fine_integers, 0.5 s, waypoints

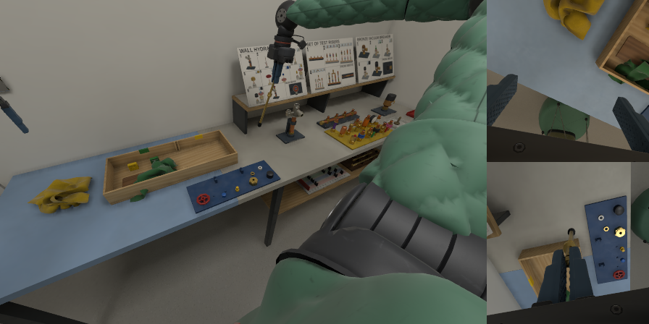R 628 -696 1166, 3 11 -99, -97 26 0, 6. L 857 158 1147, 0 0 -100, 0 -100 0, 110. Head -42 41. Camera 125 -61 1410, 56 -50 -66, -67 -74 0
62804,-69627,116618,-18596,24161,1071,593,85710,15810,114687,-31394,-1,24,11000,-7337,7144

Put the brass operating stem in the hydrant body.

63379,-88921,123101,-19120,24822,96,0,85725,15799,114666,-31385,5,22,11000,-7334,7144
